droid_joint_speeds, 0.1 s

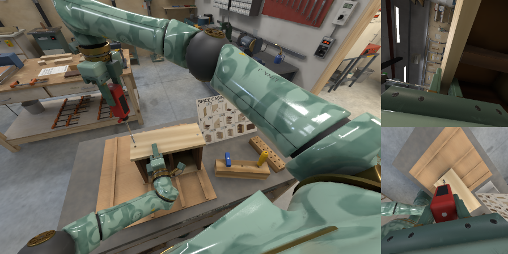R joints 99 2 -83 50 137 -126 47, 542 -33 1367, 0 0 -100, 72 -69 0, 42. L joints 46 -4 -104 66 -20 -89 51, 493 -99 1114, 98 -19 0, 0 0 -100, 16. Torso joints 587. Base. Head -30 45. Camera 86 -41 1627, 61 -35 -71, -50 -87 0

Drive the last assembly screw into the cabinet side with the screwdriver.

[-0.06, -0.05, 0.02, -0.10, 0.01, 0.02, -0.05, 0.99, 0.00, 0.00, 0.00, 0.00, 0.00, 0.00, 0.00, 0.99, 0.000, 0.000, 0.000, 0.00, 0.00, 0.00]
